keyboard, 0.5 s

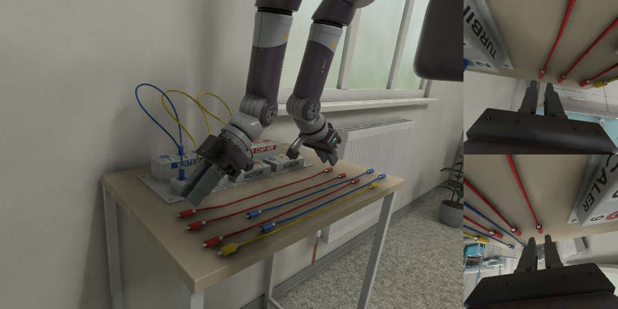R 301 240 784, 55 71 44, -62 -1 78, 18. L -62 239 491, -56 70 -44, 62 0 -79, 18. Base. Camera 284, 2 30 95, 100 -6 0

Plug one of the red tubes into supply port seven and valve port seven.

R> a2 f24 w1 q1 L> a1 f24 w2 e1
